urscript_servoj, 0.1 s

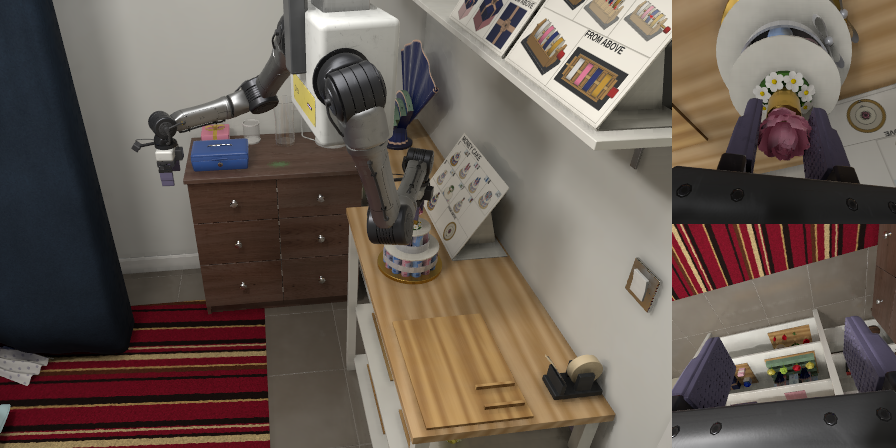R joints 9 47 -19 91 -132 86 28, 431 -446 241, 0 0 -100, -24 -97 0, 94. L joints -14 -1 -127 89 -11 -99 -96, -266 -62 201, 0 0 -100, -66 -75 0, 37. Torso joints 703. Base. Camera 401 1258 1098, -25 -80 -54, -95 30 0
servoj([0.1634, 0.8244, -0.3357, 1.5937, -2.3081, 1.4970, 0.4850]) # right
rq_move(0) # right
servoj([-0.2513, -0.0232, -2.2103, 1.5587, -0.1939, -1.7261, -1.6724]) # left
rq_move(156) # left
set_torso([0.703])
set_base([0.000, 0.000, 0.0000])

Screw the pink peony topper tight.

servoj([0.1650, 0.8238, -0.3360, 1.5928, -2.3083, 1.4973, 0.4846]) # right
servoj([-0.2497, -0.0221, -2.2059, 1.5622, -0.1901, -1.7276, -1.6792]) # left
rq_move(102) # left
set_base([0.000, 0.000, -0.0001])
